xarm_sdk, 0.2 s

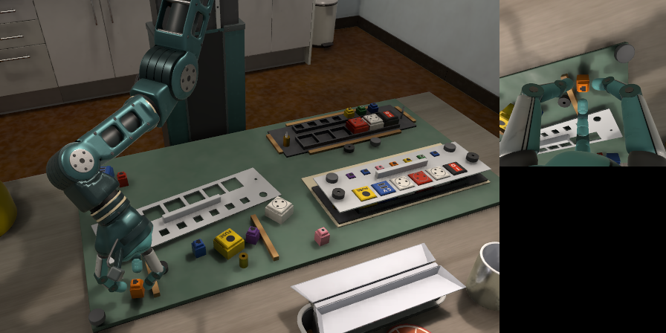R 418 -296 804, 0 0 -100, -73 -69 0, 35, tips 0 -26 152, 23 13 152, -22 13 152. Base. Camera 984 -298 1457, -74 30 -61, 38 93 -1
arm.set_servo_cartesian([418.4, -296.0, 803.6, -179.8, 0.0, -46.5])
arm.set_gripper_position(202)
arm.move_thumb(0.0, -26.0, 152.0)
arm.move_index(22.6, 13.0, 152.2)
arm.move_middle(-22.1, 12.8, 152.4)
base.move(0.0, 0.0, 0.0)

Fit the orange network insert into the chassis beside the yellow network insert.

arm.set_servo_cartesian([418.4, -296.1, 790.5, -179.8, -0.1, -46.6])
arm.move_thumb(0.0, -26.4, 152.0)
arm.move_index(22.7, 13.0, 152.2)
arm.move_middle(-22.2, 12.5, 152.4)
